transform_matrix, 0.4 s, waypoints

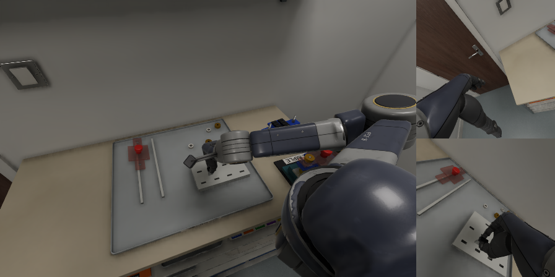R 418 -274 90, 0 0 -100, 97 -24 0, 0, tips 15 36 124, 16 57 125, 7 44 64, -10 41 57, -22 41 52. L 368 452 346, 0 0 -100, -100 0 0, 96, tips 15 12 123, 21 -106 124, 4 -106 125, -13 -107 122, -28 -104 102. Base. Head -34 44. Camera 101 -45 605, 59 -41 -70, -57 -83 0
right matrix: 0.239 0.971 0.001 0.418 0.971 -0.239 0.000 -0.274 0.000 0.001 -1.000 0.090; gripper: 0.000; thumb: 0.015 0.036 0.124; index: 0.016 0.057 0.125; middle: 0.007 0.044 0.064; ring: -0.010 0.041 0.057; little: -0.022 0.041 0.052
left matrix: 0.000 -1.000 -0.003 0.368 -1.000 0.000 -0.002 0.452 0.002 0.003 -1.000 0.346; gripper: 0.096; thumb: 0.015 0.012 0.123; index: 0.021 -0.106 0.124; middle: 0.004 -0.106 0.125; ring: -0.013 -0.107 0.122; little: -0.028 -0.104 0.102
base: 0.000 0.000 0.000
head: -0.600 0.768

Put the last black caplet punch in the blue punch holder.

right matrix: 0.241 0.971 0.002 0.414 0.971 -0.241 0.000 -0.363 0.001 0.002 -1.000 0.117; thumb: 0.016 0.048 0.121; index: 0.018 0.045 0.122; middle: 0.007 0.045 0.063; ring: -0.010 0.041 0.056; little: -0.021 0.041 0.052
left matrix: 0.000 -1.000 -0.002 0.368 -1.000 0.000 -0.001 0.450 0.001 0.002 -1.000 0.347
